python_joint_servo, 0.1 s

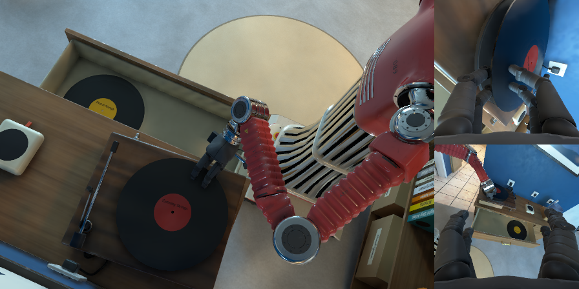R joints 67 40 -23 114 106 -79 51, 445 -70 1270, 15 89 -42, 90 5 43, 126, tips 18 -74 147, 18 74 147, -18 74 147, -18 -74 147. L joints 59 65 -72 123 35 -114 -58, 429 466 909, 20 67 -72, 21 68 70, 12, tips 18 11 147, 18 -17 147, -18 -14 147, -18 12 147. Torso joints 430. Camera 386 754 1927, 4 -36 -93, -92 -38 11
right.servo_j([1.177, 0.694, -0.400, 1.993, 1.858, -1.372, 0.885])
right.gripper.move(0.126)
right.move_thumb(0.018, -0.074, 0.147)
right.move_index(0.018, 0.074, 0.147)
right.move_middle(-0.018, 0.074, 0.147)
right.move_ring(-0.018, -0.074, 0.147)
left.servo_j([1.025, 1.132, -1.250, 2.151, 0.603, -1.997, -1.008])
left.gripper.move(0.012)
left.move_thumb(0.018, 0.011, 0.147)
left.move_index(0.018, -0.017, 0.147)
left.move_middle(-0.018, -0.014, 0.147)
left.move_ring(-0.018, 0.012, 0.147)
torso.move(0.430)

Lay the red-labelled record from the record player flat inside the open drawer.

left.servo_j([1.052, 1.140, -1.228, 2.171, 0.628, -2.031, -1.026])
left.gripper.move(0.007)
left.move_thumb(0.018, 0.004, 0.147)
left.move_index(0.018, -0.018, 0.147)
left.move_middle(-0.018, -0.015, 0.147)
left.move_ring(-0.018, 0.006, 0.147)
